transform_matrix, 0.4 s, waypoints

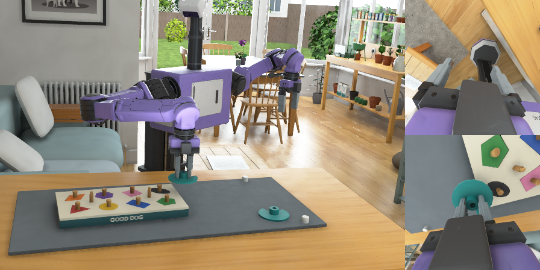R 395 -420 108, 1 0 -100, -61 -80 0, 29. L 350 280 228, 0 0 -100, 0 -100 0, 94. Base. Camera 1431 -1553 658, -62 74 -26, 75 66 5
right matrix: 0.795 -0.606 0.006 0.395 -0.606 -0.795 0.001 -0.420 0.004 -0.004 -1.000 0.108; gripper: 0.029
left matrix: 1.000 0.000 0.000 0.350 0.000 -1.000 -0.001 0.280 0.000 0.001 -1.000 0.228; gripper: 0.094
base: 0.000 0.000 0.000

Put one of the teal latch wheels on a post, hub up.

right matrix: 0.399 -0.917 0.000 0.367 -0.917 -0.399 -0.007 -0.522 0.006 0.003 -1.000 0.122; gripper: 0.001
left matrix: 1.000 0.001 0.000 0.350 0.001 -1.000 -0.001 0.280 0.000 0.001 -1.000 0.228
